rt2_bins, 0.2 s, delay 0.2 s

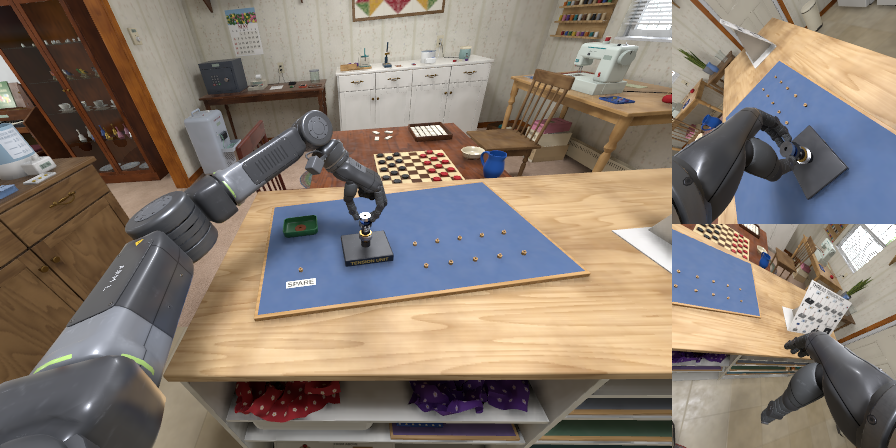R 429 -264 300, 0 0 -100, 100 0 0, 96, tips 15 -12 123, 21 106 124, 4 106 125, -13 107 122, -28 104 102. L 623 288 128, 0 0 -100, -45 89 0, 21, tips 15 -29 124, 24 -65 125, 7 -65 125, -9 -42 57, -22 -41 52. Base. Head 31 29. Camera 161 53 492, 66 46 -60, 52 -85 -8

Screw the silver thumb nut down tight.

0 128 128 128 128 128 128 0 128 128 128 128 128 128 128 128 128 128 128 128 128 128 128 129 127 128 128 127 198 181 128 129 128 128 126 128 128 127 128 128 128 128 128 128 128 128 128 128 128 128
